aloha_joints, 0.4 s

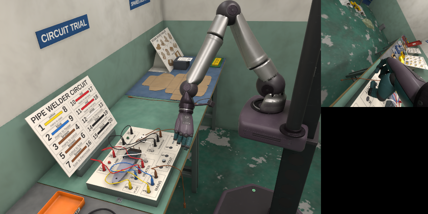R joints 2 35 46 119 28 21 -114, 320 320 908, 20 8 -98, -48 87 -2, 14, tips 17 27 107, 18 68 108, 6 44 75, -10 40 66, -22 39 60. Torso joints 679. Base. Camera -59 1083 1591, 46 -73 -50, -86 -50 -7
[0.031, 0.617, 0.795, 2.080, 0.491, 0.372, -1.988, 0.14, 0.017, 0.027, 0.107, 0.018, 0.068, 0.108, 0.006, 0.044, 0.075, -0.010, 0.040, 0.066, -0.022, 0.039, 0.060, 0.679, 0.000, 0.000, 0.000]

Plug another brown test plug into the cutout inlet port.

[0.259, 0.927, 1.128, 2.436, 0.407, -0.432, -2.173, 0.14, 0.017, 0.027, 0.107, 0.018, 0.068, 0.108, 0.006, 0.044, 0.074, -0.010, 0.040, 0.066, -0.021, 0.039, 0.060, 0.679, 0.000, 0.000, 0.000]
